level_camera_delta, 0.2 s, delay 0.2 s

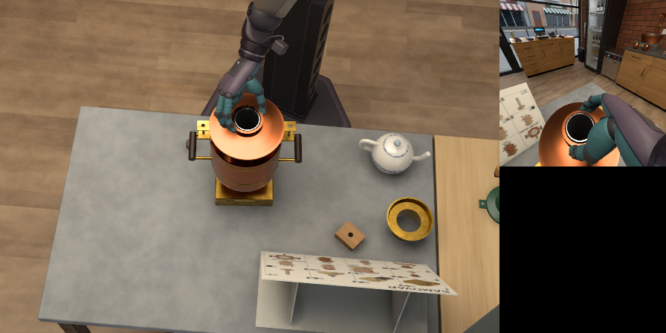R 38 1460 817, 27 82 -50, -87 -1 -50, 66, tips 13 7 124, 24 88 125, 7 89 125, -11 43 56, -22 42 51. Base. Camera 2571, 3 90 43, 100 -3 0

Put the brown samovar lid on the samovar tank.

R500512501500500500485t505540492i498478498m500480497r500500500l500500500 B500500500
